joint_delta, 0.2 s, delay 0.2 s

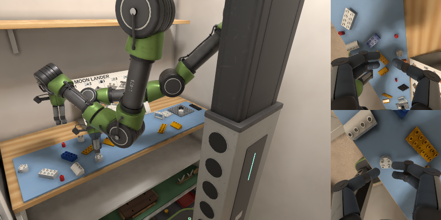R joints -56 38 48 39 -95 77, 351 301 56, 0 0 -100, 94 -35 0, 23, tips 0 -20 130, 12 20 130, -12 19 130. L joints 28 7 114 29 -92 141, 498 381 169, -1 -1 -100, 94 -35 0, 23, tips 0 21 129, 12 -19 130, -12 -19 131. Torso joints 675. Base. Camera -393 564 626, 68 -59 -44, -64 -76 3

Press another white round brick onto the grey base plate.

R502518430498539466501t500500500i500499500m500500500 L500500500500500500501t500500500i500501500m500500500 B500500500
